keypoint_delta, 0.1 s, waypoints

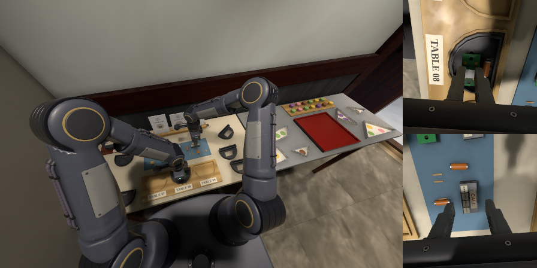R -41 669 455, 0 100 0, -26 0 97, 44. L -106 684 251, 0 100 0, -26 0 97, 13. Base. Camera 727, 0 80 60, 100 0 0

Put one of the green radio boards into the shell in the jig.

R501534500 L499510501501501495499501504 B501500500
